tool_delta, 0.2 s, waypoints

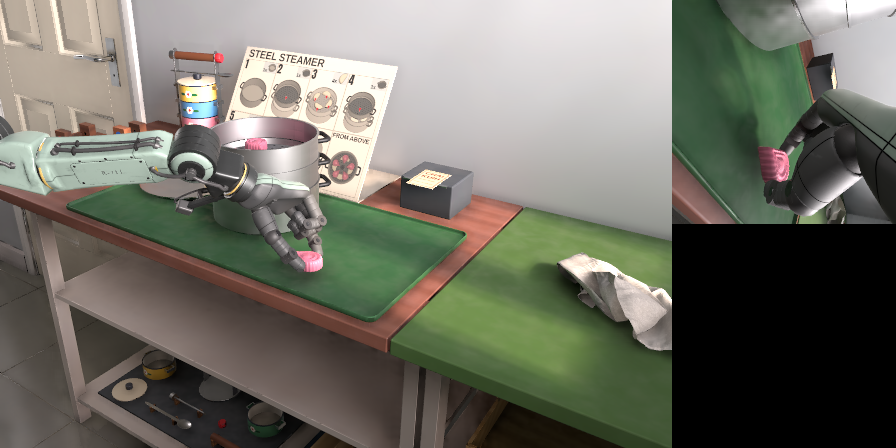R -47 516 967, 51 81 -29, 50 0 87, 22, tips 19 27 148, 20 84 150, 8 53 84, -14 49 75. Camera 558, 0 43 90, 100 -1 0

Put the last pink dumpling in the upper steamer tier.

R490517462492500489485t500507499i501493499m500500496r500500498
